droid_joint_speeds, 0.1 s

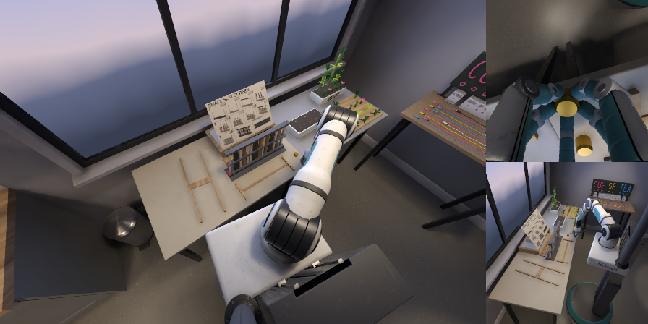R joints 54 75 73 0 32 -82, 415 -485 32, 0 0 -100, 88 47 0, 24, tips 0 -20 146, 19 -6 146, 12 16 146, -12 16 146, -20 -6 145. Torso joints 861. Base. Camera 7 154 1015, 50 -22 -83, -41 -91 0

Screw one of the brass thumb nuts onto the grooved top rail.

[-0.11, -0.25, 0.14, 0.00, 0.12, -0.41, 0.94, 0.000, 0.010, 0.000, -0.012, -0.004, -0.004, 0.000, 0.000, 0.000, 0.007, -0.011, -0.011, 0.013, 0.005, -0.003, 0.000, 0.000, 0.000, 0.00]
